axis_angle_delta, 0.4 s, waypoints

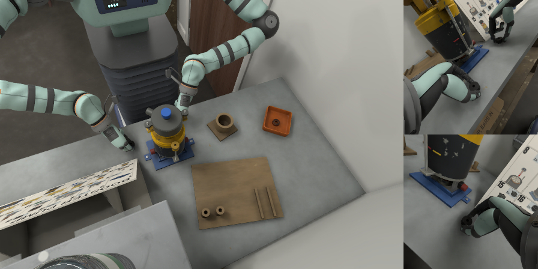R 425 -143 12, -4 32 -95, 99 12 0, 9, tips 13 25 104, 14 55 105, 5 36 57. L 379 40 14, -12 -30 -95, -93 36 0, 8, tips 13 -25 104, 13 -56 105, 6 -37 57. Base. Camera 803 -100 760, -38 25 -89, 40 91 8

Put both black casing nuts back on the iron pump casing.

right position: 0.0 0.0 1.0; rotation: 0.61 -0.02 -0.79 0.7; gripper: 0.0; thumb: 0.1 1.1 -0.3; index: 0.1 -1.2 -0.3; middle: 0.0 0.0 -0.3
left position: 0.0 0.0 0.8; rotation: 0.51 0.82 0.25 0.4; gripper: 0.0; thumb: 0.1 -1.2 -0.3; index: 0.1 1.3 -0.4; middle: 0.0 0.0 -0.3
base: 0.0 0.0 0.0
